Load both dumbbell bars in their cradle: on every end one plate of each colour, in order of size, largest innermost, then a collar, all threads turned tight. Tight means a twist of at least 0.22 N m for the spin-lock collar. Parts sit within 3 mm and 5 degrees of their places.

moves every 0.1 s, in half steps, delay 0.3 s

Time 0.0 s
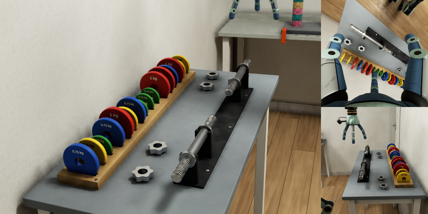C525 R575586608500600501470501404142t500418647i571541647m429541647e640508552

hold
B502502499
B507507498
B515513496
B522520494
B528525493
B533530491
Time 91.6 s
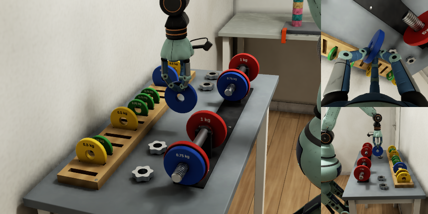C525 R510622543499600500463500407005t500480646i505504645m495504646e579506527

R547500480
R536502482
R520502489
hold
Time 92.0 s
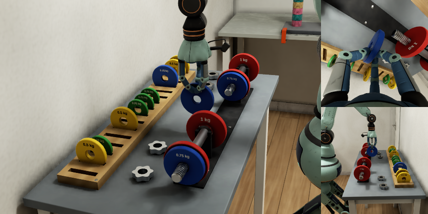C525 R521623539499600500463500407005t500480646i505504645m495504646e588503525

hold
hold
hold
hold
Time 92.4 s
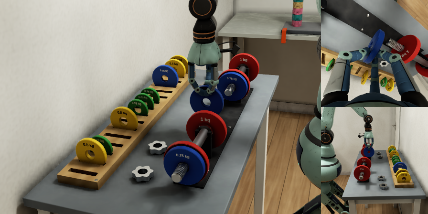C525 R525624537500600500463500407005t500480646i505504645m495504646e589503525

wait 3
R510512485
R520526469501498499500
R523532461
R521528461501500499500
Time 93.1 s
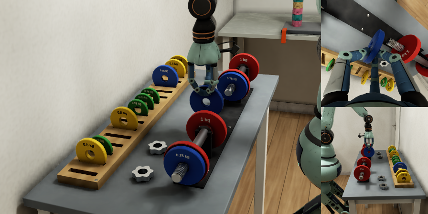C525 R526625536500600500463500407005t500480646i505504645m495504646e589503525

R511516468
R499502476
R493496481
R492494483
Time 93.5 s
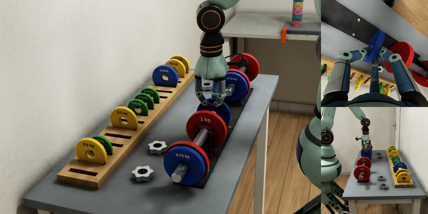C525 R530632528501600501463501407005t500480646i505504645m495504646e587504524

R491494479
R491496473
R488496467
R487494466
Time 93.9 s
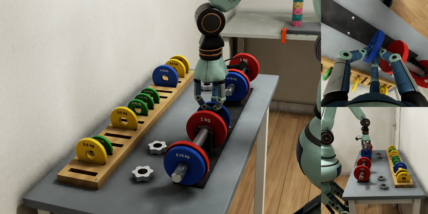C525 R528632523501600501463501407005t500480646i505504645m495504646e586504523

R489494477
hold
hold
hold
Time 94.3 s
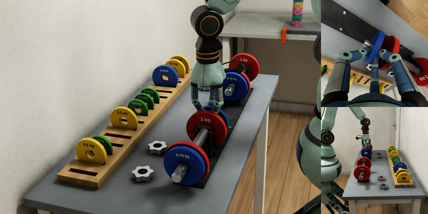C525 R525632517501600501463501407005t500480646i505504645m495504646e584504522

R500500500t500522489i475485479m525485479
Rt500508497i491494494m509494494
Rt500499500i501500500m499500500
Rt500497500i503501500m498501500
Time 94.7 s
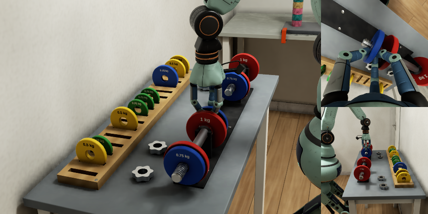C525 R525632517501600501463501407006t500480646i505504645m495504646e583505522

Rt500496499i504502499m496502499
Rt500494500i512506500m490506500
Rt500495500i514507500m488506500
Rt500500501i513507501m488506501
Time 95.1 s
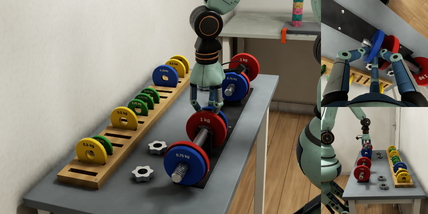C525 R525632517501600501463501407012t500476646i508506646m492506646e584504522

R501498499t500505500i510505501m491505501
R501476499t500506500m494504501
R501454504t500494500i512509500m488508500
R511460529t500485500i512508500m487508500
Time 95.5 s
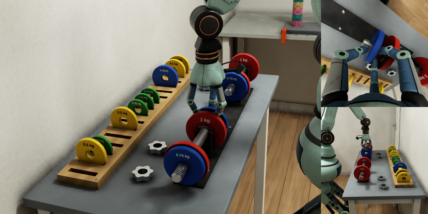C525 R526631517501600501463501407032t500474647i521510646m479511646e584504522

R521482554499500501500i507505500m491505500
R526508564t500493500m497502500
R523530556
R512554530
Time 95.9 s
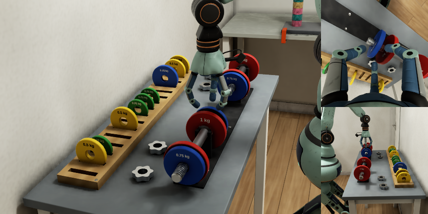C525 R528624523500600500463500407059t500464647i533519646m467519646e592502523

R503572509
R496568493
R493554481
R491528473
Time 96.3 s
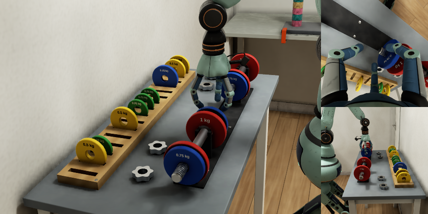C525 R531635530500600500463500407060t500462647i533519646m467519646e585504525

R487508469
R485502464i499501501
R487500466i499501501
R491500479
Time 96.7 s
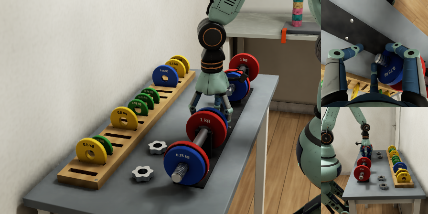C525 R529642525500600500463500407060t500462647i534518646m467518646e577507524

Rm501504501
Ri499505500
Ri499506500
R497496497i499507500m500507500
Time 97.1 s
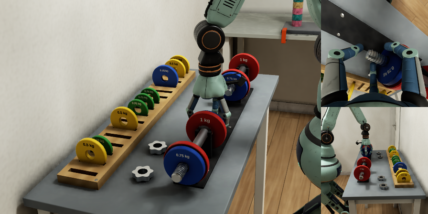C525 R527642521500600500463500407058t500462647i533514647m467514646e576507523

R503480509m501508500
R507462521t500506500i493503500m507503500
R507450527t500511500i490497500m510496500
R499448531500502500500t500507498i491493497m509493497
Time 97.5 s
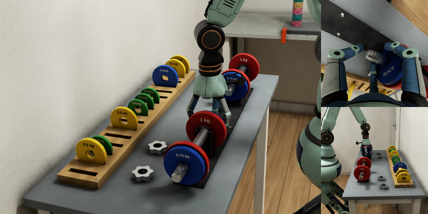C525 R528641522500600500463500407059t500462647i533517647m467518647e578507523

R491462542t500518493i478486490m522486490
R485480551t500503499i497497499m503497499
R480490555t500509498i490494497m510494497
R480492558t500493504i508504505m492504505
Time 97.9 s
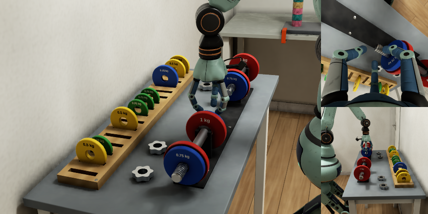C525 R527631529500600500463500407030t500475644i519511643m481511643e586504524

R480492560t500495503i507504504m493504504
R479492565
R477492569i504502501
R476494570
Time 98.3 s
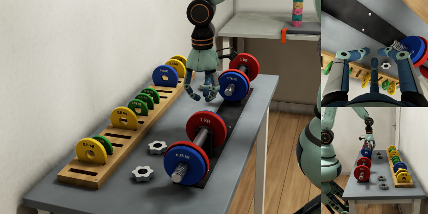C525 R523629542500600500463500407030t500475646i519511645m481511645e584505527

R477496566
R479496565
R479494565
R477494569
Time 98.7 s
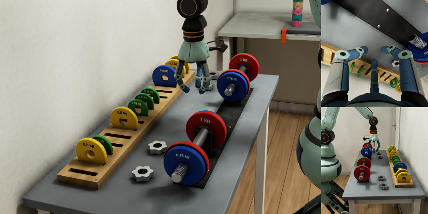C525 R518627557500600500463500407036t500474647i523513646m477513647e579507531

R474496572
R474498574
R477498569
R479496562
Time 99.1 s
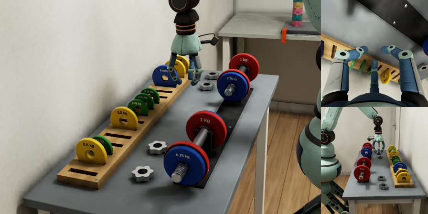C525 R513626572500600500463500407036t500474647i523513646m477513647e574511537

R477496566
R476498570
R476500573
R477500569
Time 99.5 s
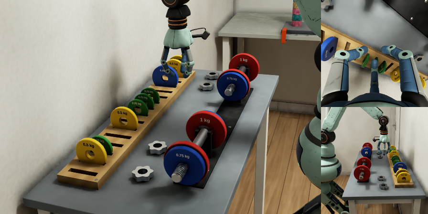C525 R508625586500600500463500407036t500474647i523513646m477513647e568516544

R479500565
R480500560
R480500560
R479502565
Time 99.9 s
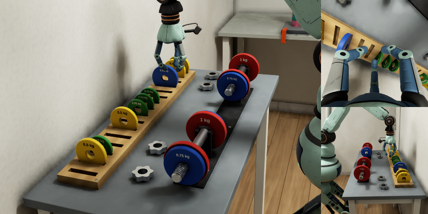C525 R503625602501600500462500407036t500474647i523513646m477513647e563523552

R477504563
R479504559
R485508551
R488510539
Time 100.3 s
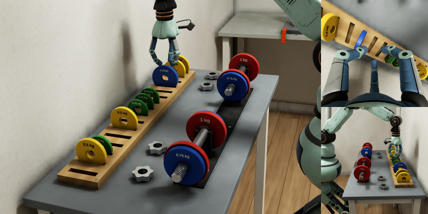C525 R499626615501600500462500407036t500474647i523513646m477513647e558531560

R492508524
hold
hold
hold
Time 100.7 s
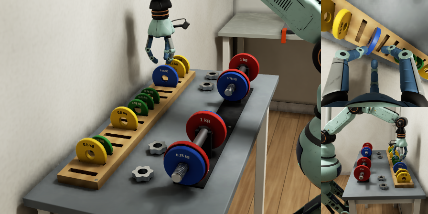C525 R496627624501600500462500407036t500474647i523513646m477513647e555538566

R500498500499500501500
R500502500
R500520500
R500536500t500505500i496498500m505497500
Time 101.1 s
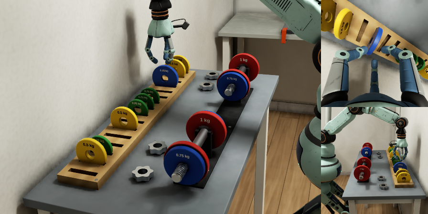C525 R496627624500600500462500407036t500474647i523513646m477513647e556538566

R500544500
R501542499t500505500i496498500m505497500
R501526499t500505500i496498500m505497500
Rt500505500i496498500m505497500
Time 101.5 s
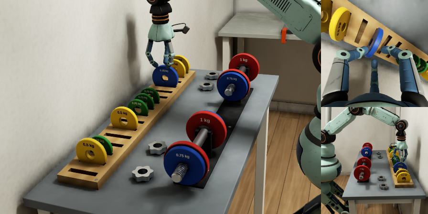C525 R496634624500600500462500407030t500477647i520512646m481511647e554540567

Rt500500499i496498500m505497500
Ri496497500m505497499
Ri496497500m506496499
Ri496497500m505497499
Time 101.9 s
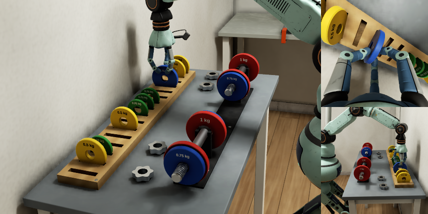C525 R496637624500600500462500407021t500481647i516510646m485509647e554541568

Rt500500501i496498500m505497500
Ri495498500m500499500
Ri495497500
Rt500500499i495497499
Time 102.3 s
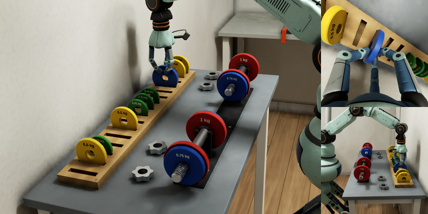C525 R496637624500600500462500407015t500478647i512507647m491506647e554541568

Ri495496499
Rt500508497i493495496m507495496
Rt500519492i481488486m521488486
Rt500528485i471482473m530483474
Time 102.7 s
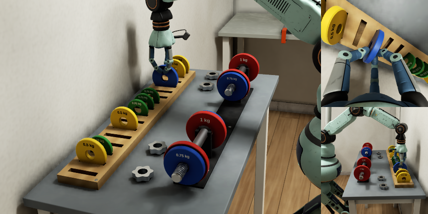C525 R496637624500600500462500407013t500477647i507505647m490506647e554541568

Rt500530483i469480469m531481471
hold
Ri470481470
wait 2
R499496501
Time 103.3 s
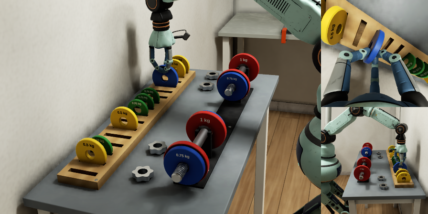C525 R496637624500600500462500407006t500481646i505505646m495505645e554541568

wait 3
R500470500
R503444500
R521438508
R541448514
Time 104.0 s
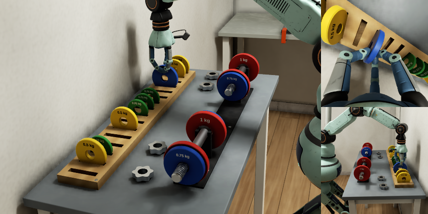C525 R496637624500600499462499407006t500481646i504505646m495505645e554541568

R550462521
R556472524
R559482524
R559482524
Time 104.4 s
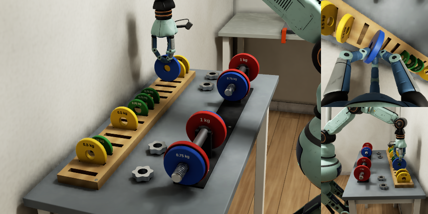C525 R501626626500600500462500407006t500481646i504505646m495505645e560534567

R560484525
R563484525
R566486525
R567486527
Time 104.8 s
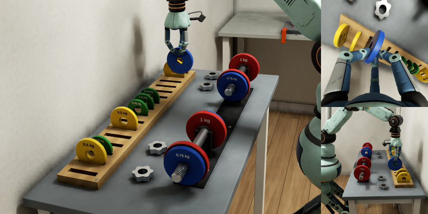C525 R514622632500600499462499407006t500481646i504505646m495505645e566530567

R567488527
R565490524
R562490524
R560490522
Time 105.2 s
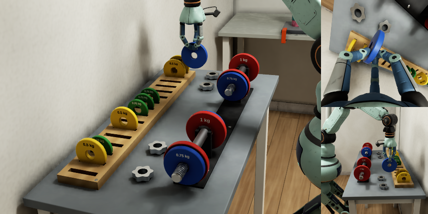C525 R529620638500600499462499407006t500481646i504505646m495505645e572526569

R562492524
R563494525
R565496524
R566496523
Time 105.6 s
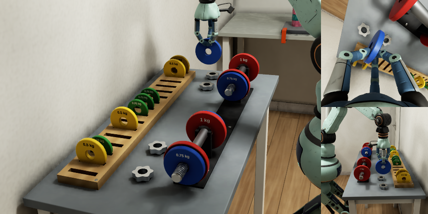C525 R542619643500600499462499407006t500481646i504505646m495505645e578525570

R565498521
R563500520
R559502518
R555506517
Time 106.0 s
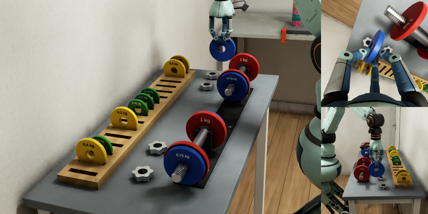C525 R556619649500600499462499407006t500481646i504505646m495505645e583524573

R548514509
R538518505
R520510500
hold
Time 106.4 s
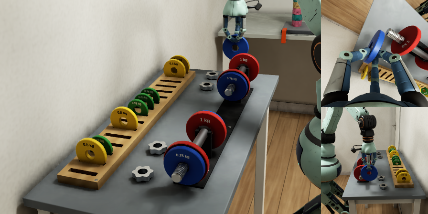C525 R569621653500600499462499407006t500481646i504505646m495505645e588524575

hold
hold
R512510483503498500500
R522526468
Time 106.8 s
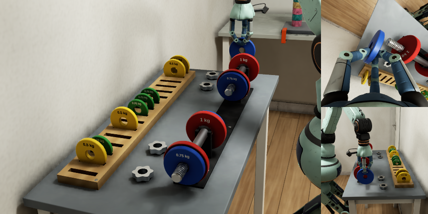C525 R573624653500600499462499407006t500481646i504505646m495505645e588524576

R523530461
R519526462501500499500
R508514468
R498500474
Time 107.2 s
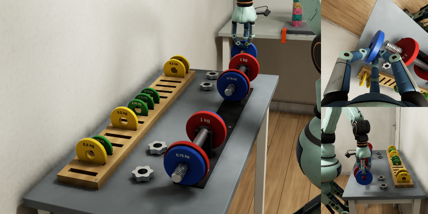C525 R576628649500600500463500407006t500481646i504505646m495505645e589522573

R492494480
R492494480
R492496477
R491496473
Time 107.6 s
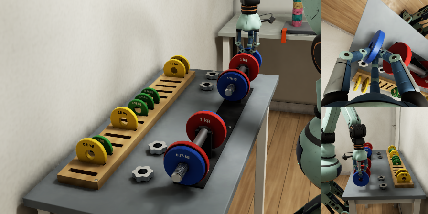C525 R577632642500600501463501407006t500481646i504505646m495505645e589520570

R487494466
R485494464
R491496476
hold
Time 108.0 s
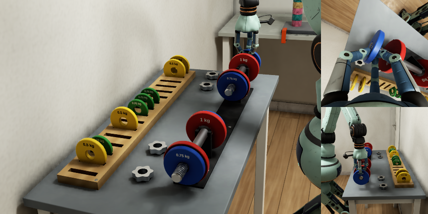C525 R575632637500600501463501407006t500481646i504505646m495505645e588517566

hold
hold
R500498500t500522488i476484479m524485480
Rt500508497i491494495m509494495
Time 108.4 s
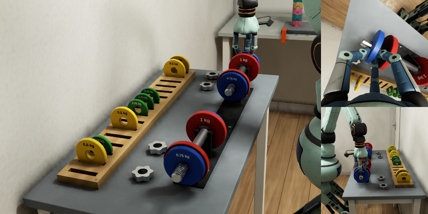C525 R573632633500600501463501407006t500481646i504505646m495505645e588516564

Rt500499500i501500500m499500500
Rt500497500i503501500m498501500
Rt500496499i504502499m496502499
Rt500494499i512506499m490505500
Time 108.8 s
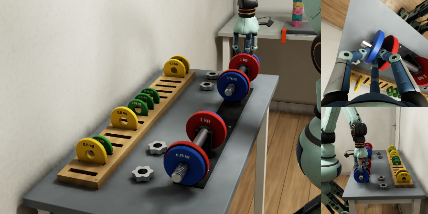C525 R573632633500600501463501407007t500480647i505505646m494505646e588516564

Rt500495500i514507500m489505501
Rt500501500i514506500m489506501
R500498497t500505501i510506501m491505502
R499476496t500505500i507505501m493505501
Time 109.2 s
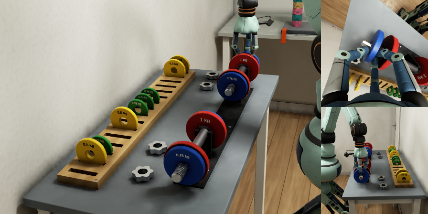C525 R573631633500600501463501407021t500474646i512508645m488507645e588516564

R501456501t500493500i512508500m487510501
R511462529t500485500i515509500m485510500
R520482556499500501500t500486500i508505501m491506500
R524508566t500493500i501501501m497502500
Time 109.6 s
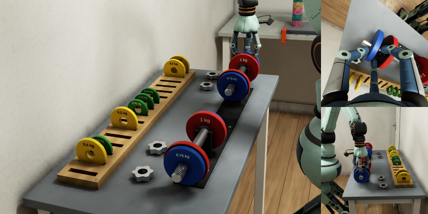C525 R573628633500600501463501407035t500477647i525514646m477513647e589515562

R523530558m501499500
R513554531m501499500
R503570506500502500500
R496568490
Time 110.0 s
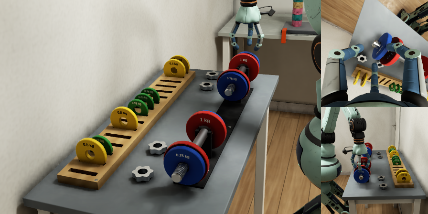C525 R577626644500600500463500407061t500462647i534520647m466520647e590520571

R493556484
R491530476
R487510469
R484502463
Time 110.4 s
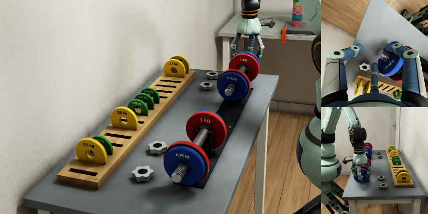C525 R578640645500600500463500407060t500462647i533519647m467519647e588525576

R487500466
R493500479i499502500m501502500
R496500490
Ri500506500m501505500
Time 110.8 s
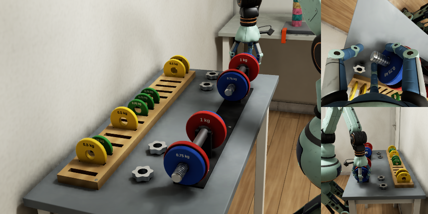C525 R575642639500600500463500407059t500462647i533518647m467518647e587523573

Rm500506500
R499498496i500507500m500507500
R504480507i500508500m500508500
R507458519t500506500i493503500m507503500
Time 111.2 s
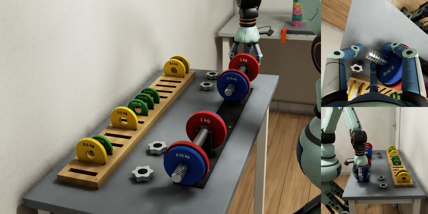C525 R575642638500600500463500407057t500462647i533514646m467515646e587522573

R502442520t500512500i489496500m510496500
R494440517t500511500i491493500m509493500
R473452515t500504499i496496499m504495499
R456464515t500513495i485490493m515490493
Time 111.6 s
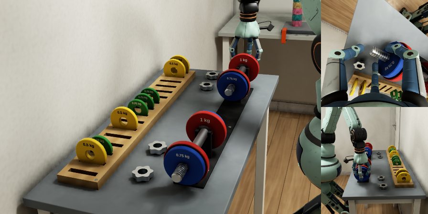C525 R575634641500600500463500407049t500468647i528518647m472518646e588521571

R445478514t500504499i495497499m504497499
R443486516t500509497i490494496m510494496
R439492517t500494503i506503504m494503504
R436494517
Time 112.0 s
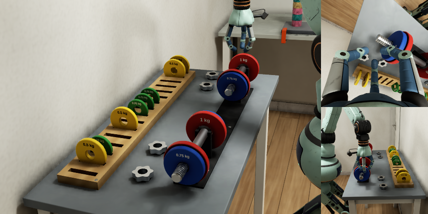C525 R567626644500600500462500407021t500480644i516509643m484509643e586521570

R436496517i507504503
R436498517
R436498517
R433500517
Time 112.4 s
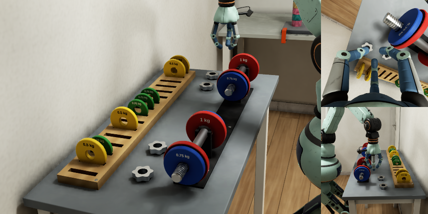C525 R553625648500600500462500407032t500475647i520512646m479512646e581526573

R433502517
R436504517
R437504516
R439506517
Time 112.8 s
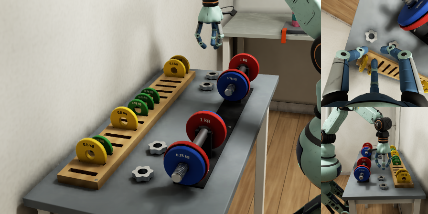C525 R539624651500600500462500407034t500475647i522512646m478512647e574533577

R439506517
R439508517
R437510516
R440512516
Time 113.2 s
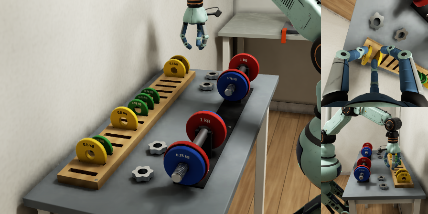C525 R526626655500600500462500407034t500475647i522512646m478512647e568542581

R449516513
R459518512
R477512508
hold
